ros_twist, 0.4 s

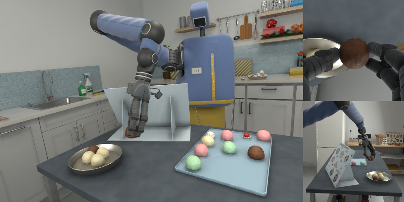R 843 -276 144, 29 -23 -93, 84 53 13, 42, tips 0 -33 176, 15 32 178, -15 31 178. Camera 1425 -34 371, -94 -26 -20, -25 96 -9

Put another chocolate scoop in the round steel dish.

twist: {linear: {x: -0.033, y: -0.207, z: -0.091}, angular: {x: 0.00, y: -0.01, z: -0.63}}
gripper: {position: 0.027}
thumb: {thumb_x: 0.000, thumb_y: 0.000, thumb_z: 0.000}
index: {index_x: 0.000, index_y: 0.000, index_z: 0.000}
middle: {middle_x: 0.000, middle_y: 0.000, middle_z: 0.000}
